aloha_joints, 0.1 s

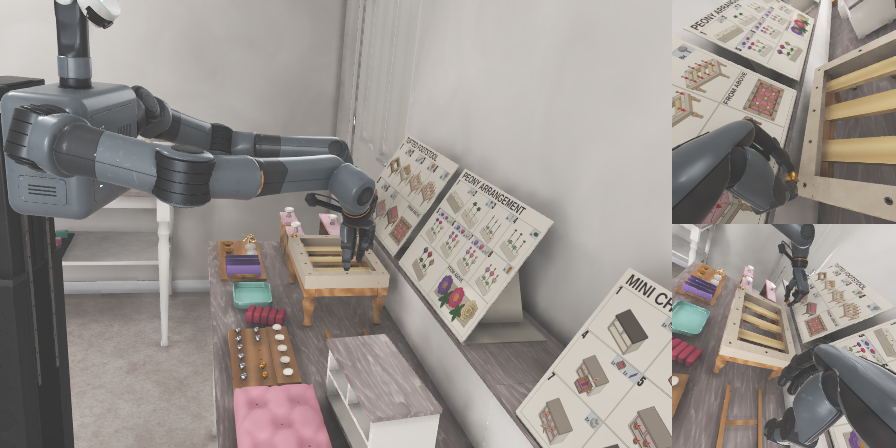R joints 79 34 -74 73 104 -52 -30, 649 39 254, 0 0 -100, 23 97 0, 42, tips 17 17 124, 26 76 124, 6 76 125, -13 40 66. L joints 34 60 -21 66 83 -60 -41, 655 490 194, 5 8 -100, -84 55 0, 2, tips 17 -34 124, 25 -60 125, 6 -45 64, -13 -42 57. Torso joints 744. Base. Camera 677 -1238 759, -5 95 -32, 99 8 8
[0.589, 1.043, -0.363, 1.145, 1.440, -1.050, -0.724, 0.02, 0.017, -0.034, 0.124, 0.025, -0.060, 0.125, 0.006, -0.045, 0.064, -0.013, -0.042, 0.057, 1.387, 0.600, -1.296, 1.276, 1.819, -0.904, -0.518, 0.44, 0.017, 0.017, 0.124, 0.026, 0.076, 0.124, 0.006, 0.076, 0.125, -0.013, 0.040, 0.066, 0.744, 0.000, 0.000, 0.000]

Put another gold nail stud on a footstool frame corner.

[0.586, 1.042, -0.361, 1.144, 1.442, -1.045, -0.728, 0.00, 0.019, -0.039, 0.122, 0.024, -0.055, 0.123, 0.006, -0.045, 0.066, -0.014, -0.042, 0.059, 1.387, 0.601, -1.296, 1.278, 1.819, -0.904, -0.517, 0.44, 0.017, 0.017, 0.124, 0.026, 0.076, 0.124, 0.006, 0.075, 0.125, -0.013, 0.041, 0.066, 0.744, 0.000, 0.000, 0.000]
